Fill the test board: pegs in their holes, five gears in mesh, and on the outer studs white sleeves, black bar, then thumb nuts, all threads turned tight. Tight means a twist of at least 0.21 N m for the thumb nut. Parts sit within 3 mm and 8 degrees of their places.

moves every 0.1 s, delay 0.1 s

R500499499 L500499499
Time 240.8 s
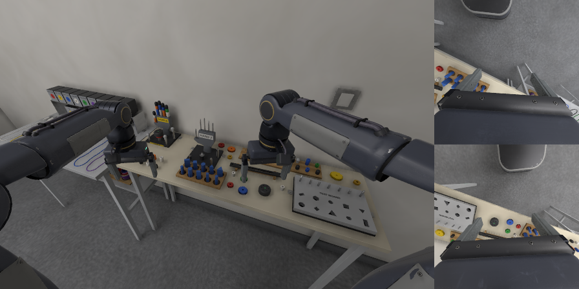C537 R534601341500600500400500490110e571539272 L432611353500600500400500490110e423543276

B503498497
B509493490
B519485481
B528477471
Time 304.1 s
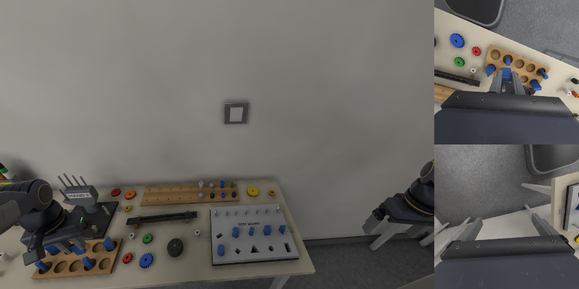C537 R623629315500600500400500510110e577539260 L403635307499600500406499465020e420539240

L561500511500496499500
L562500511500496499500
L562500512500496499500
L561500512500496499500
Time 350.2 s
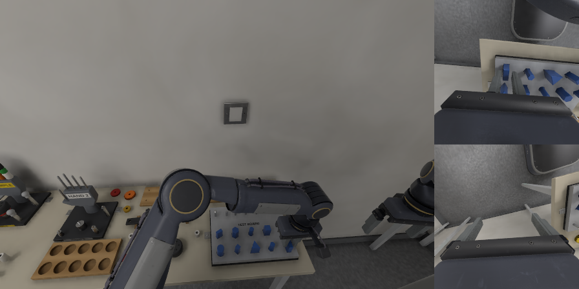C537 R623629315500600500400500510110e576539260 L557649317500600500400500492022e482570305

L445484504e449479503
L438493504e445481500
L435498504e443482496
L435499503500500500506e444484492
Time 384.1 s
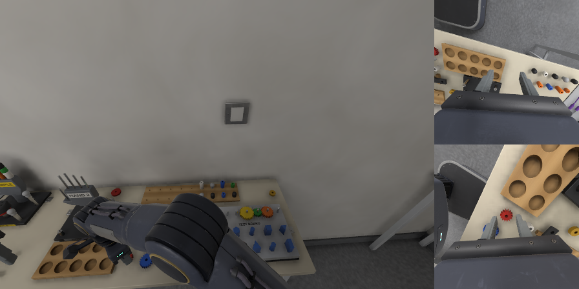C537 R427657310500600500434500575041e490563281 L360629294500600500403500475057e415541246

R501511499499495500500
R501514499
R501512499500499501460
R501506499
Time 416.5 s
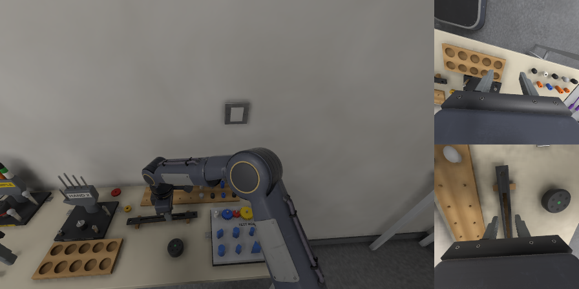C537 R455655345500600500512500401036e519564313 L360629294500600500403500475057e415541246

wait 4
R502499499
hold
hold
hold
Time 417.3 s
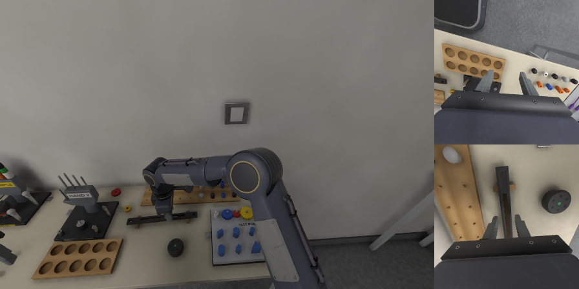C537 R455655345500600500512500401036e519564313 L360629294500600500403500475057e415541246

R500505499
R499511499
R500514499
R501512499499500500464
R501507500
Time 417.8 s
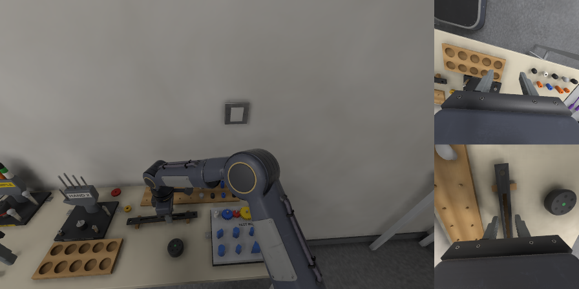C537 R455659345500600500512500401036e518566314 L360629294500600500403500475057e415541246

hold
R501499499
hold
hold
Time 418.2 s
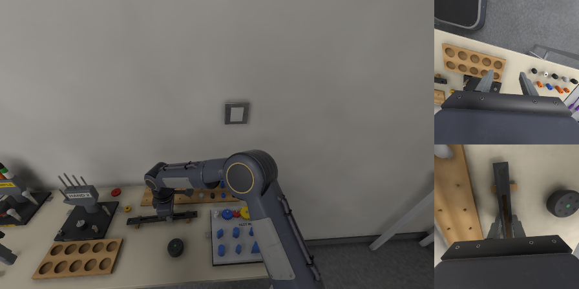C537 R455661345500600499512499401023e517567315 L360629294500600500403500475057e415541246

R501497499
R501487499
R501475499
R505464500
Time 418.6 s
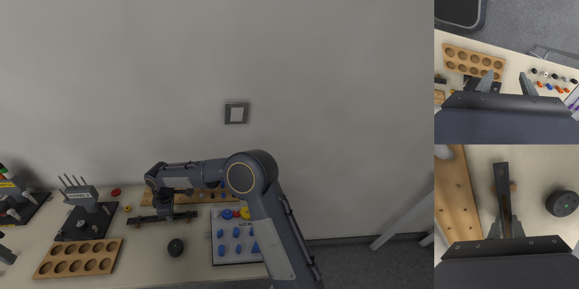C537 R455658345500600499512499401023e519565313 L360629294500600500403500475057e415541246

R512460500
R530467500
R547479500500501500500
R559489501
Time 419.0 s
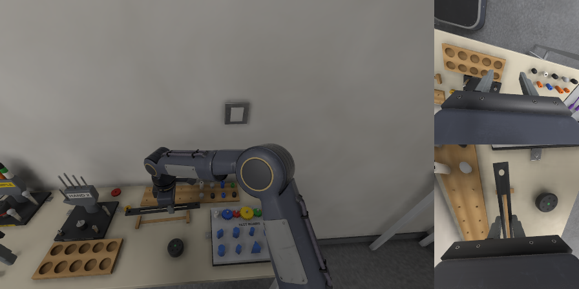C537 R463644346500600500512500401023e530556309 L360629294500600500403500475057e415541246

R563496501500501500500
R564499501500501500500
R566499501500501500500
R564499501500501500500
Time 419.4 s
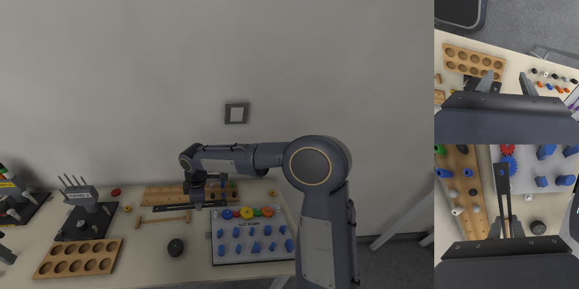C537 R487642346499600500510500401023e545550305 L360629294500600500403500475057e415541246

R564499501
R565500501500501499500
R563500501500501500500
R556502501500501500500
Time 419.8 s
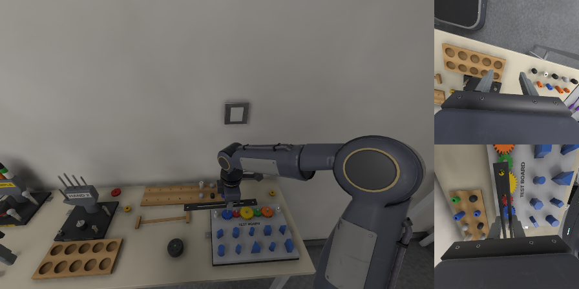C537 R514642347499600500509500400023e562546297 L360629294500600500403500475057e414541246

R549505500
R535508500500501499500
R520510500
R508506500
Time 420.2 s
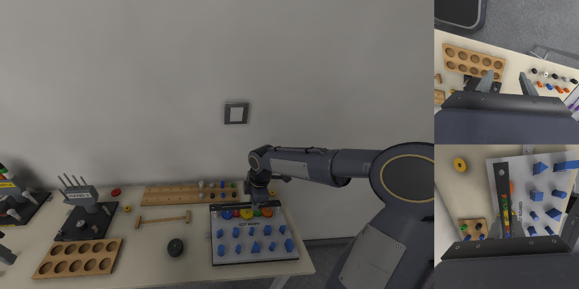C537 R534645348499600500508500400023e570545291 L360629294500600500403500475057e414541246

R503502499
R501499499
hold
hold
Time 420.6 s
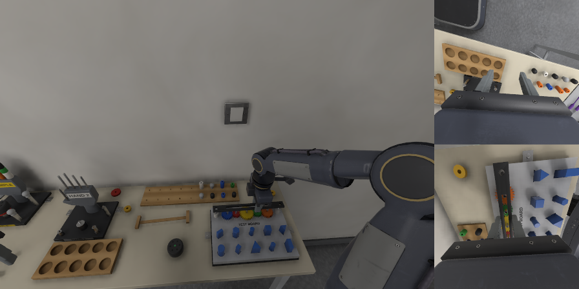C537 R536646348500600500508500400023e570545291 L360629294500600500403500475057e414541246

R500502499
R500504499500501501500
R500505499
R500505499501500500500
R501505499503500500500
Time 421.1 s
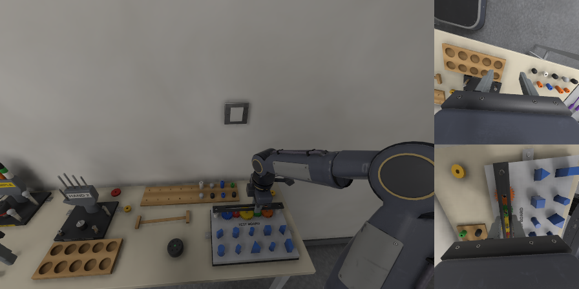C537 R536648348499600500507500400023e570546292 L360629294500600500403500475057e414541246

R501504499505500500500
R500504498506500501500
R500504498505500501500
R501505498
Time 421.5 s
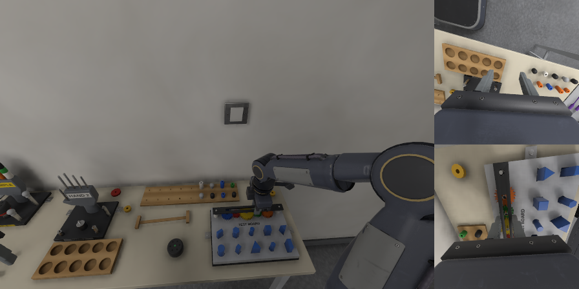C537 R536650348499600508507508401023e571545290 L360629294500600500403500475057e414541246

R501506498499500500500
R501505498494500499500
R501503499491500499500
hold
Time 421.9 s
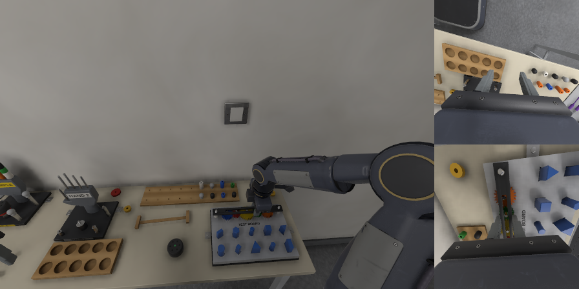C537 R536652348500600503507503400023e570547294 L360629294500600500403500475057e414541246

hold
R500500499
hold
R500500499500500500513
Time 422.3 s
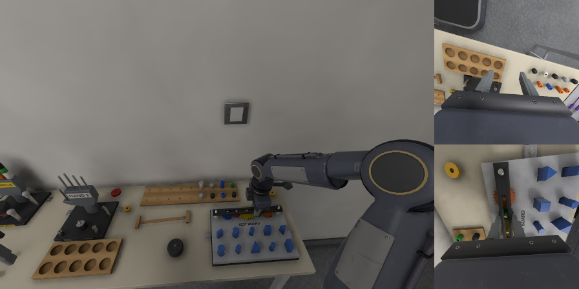C537 R536653348500600500507500400023e570547295 L360629294500600500403500475057e414541246

hold
R501499499
hold
R501497500
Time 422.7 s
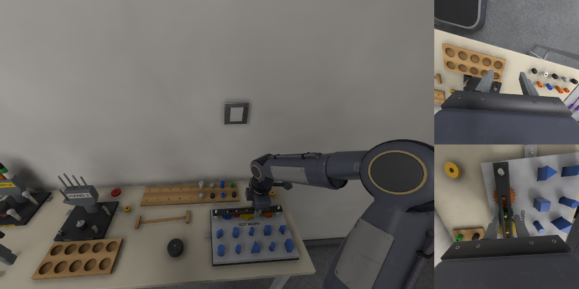C537 R536653348500600500507500400036e570547295 L360629294500600500403500475057e414541246

R502488502500503500500
R505478505500509500500
R513476513500523500500
R522481522500537500500
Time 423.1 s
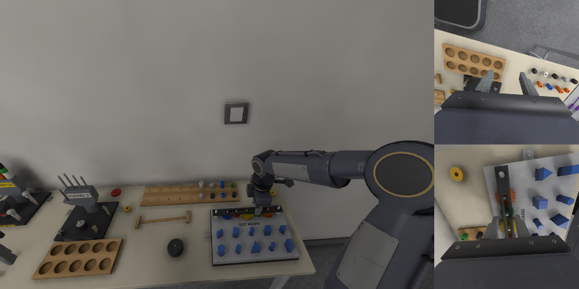C537 R537648349500600500501500400036e570546292 L360629294500600500403500475057e414541246

R526488527500545501500
R527494529500548500500
R527499528499547500500
R526501528500546500500
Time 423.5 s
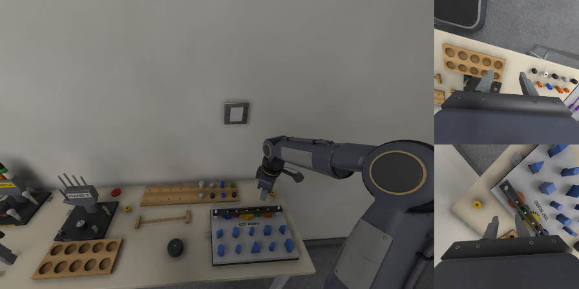C537 R548642361500600500436500423036e569547296 L360629294500600500403500475057e414541246

R527505528500548500500
R525511526500544500500
R520521520500534500500
R514528513501523499500
